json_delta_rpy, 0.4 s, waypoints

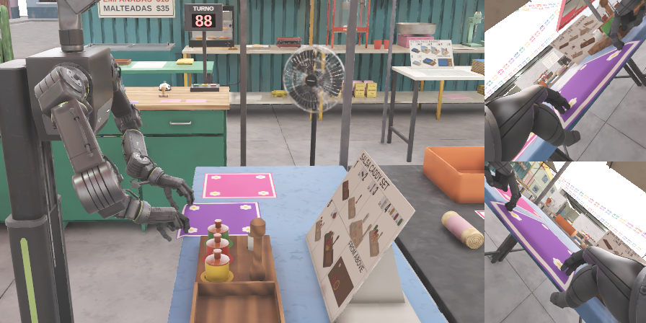R 334 -119 3, 41 12 -90, 87 25 43, 39, tips 13 13 105, 20 66 105, 5 66 105, -8 34 56, -18 33 50. L 336 99 3, 41 -13 -90, -86 28 -43, 39, tips 13 -14 105, 21 -65 106, 5 -65 106, -9 -33 56, -18 -33 50. Base. Camera 479 -1520 670, 3 95 -31, 100 -3 0

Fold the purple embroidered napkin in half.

{"right": {"position": {"x": 6.0, "y": 2.2, "z": -4.1}, "rotation": {"roll": 4.8, "pitch": -16.1, "yaw": -0.8}, "grip": 0.34, "thumb": {"thumb_x": 0.1, "thumb_y": 6.0, "thumb_z": 0.0}, "index": {"index_x": 0.0, "index_y": -5.7, "index_z": 0.0}, "middle": {"middle_x": 0.0, "middle_y": -5.7, "middle_z": 0.0}, "ring": {"ring_x": -1.0, "ring_y": 0.0, "ring_z": 0.0}, "little": {"little_x": 0.0, "little_y": -1.0, "little_z": 0.0}}, "left": {"position": {"x": 5.0, "y": -2.5, "z": -3.3}, "rotation": {"roll": -5.4, "pitch": -15.8, "yaw": 0.3}, "grip": 0.32, "thumb": {"thumb_x": 0.1, "thumb_y": -5.9, "thumb_z": -0.2}, "index": {"index_x": -0.7, "index_y": 5.5, "index_z": -0.2}, "middle": {"middle_x": 0.0, "middle_y": 4.9, "middle_z": -1.0}, "ring": {"ring_x": 0.0, "ring_y": -1.0, "ring_z": -0.1}, "little": {"little_x": 0.0, "little_y": 1.0, "little_z": 0.0}}, "base": {"forward": -0.1, "left": 0.1, "turn_left": 0.0}}
